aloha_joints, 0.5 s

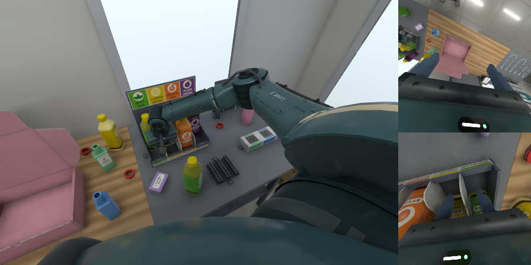R joints 76 32 -106 78 69 -59 66, 556 -194 69, 24 -5 -97, 18 98 0, 52. L joints 168 33 -147 67 -38 116 -167, 382 337 664, 0 0 -100, 0 100 0, 110. Torso joints 495. Base. Head -36 46. Camera 94 -48 624, 56 -41 -72, -59 -81 0
[2.932, 0.569, -2.561, 1.161, -0.663, 2.018, -2.907, 1.00, 1.332, 0.557, -1.852, 1.359, 1.196, -1.025, 1.153, 0.47, 0.495, 0.000, 0.000, 0.000, -0.633, 0.800]

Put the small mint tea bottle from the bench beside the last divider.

[2.933, 0.571, -2.562, 1.168, -0.663, 2.014, -2.904, 1.00, 1.408, 0.597, -1.864, 1.448, 1.230, -1.068, 1.165, 0.47, 0.496, 0.000, 0.000, 0.000, -0.633, 0.800]
